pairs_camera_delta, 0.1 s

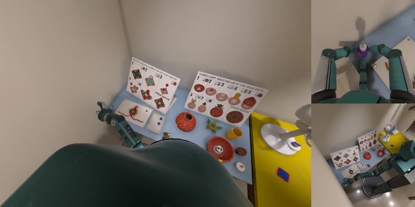R -369 61 793, -36 -16 92, 92 8 38, 46, tips 0 -32 152, 27 15 153, -27 15 153. Base. Camera 1487, 0 -55 -84

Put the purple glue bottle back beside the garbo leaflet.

position x=+0 y=+0 z=-1 grip=-3 thumb thumb_x=+0 thumb_y=+2 thumb_z=+0 index index_x=-2 index_y=-2 index_z=+0 middle middle_x=+2 middle_y=-2 middle_z=+0 | base forward=+0 left=+0 turn_left=+0.0
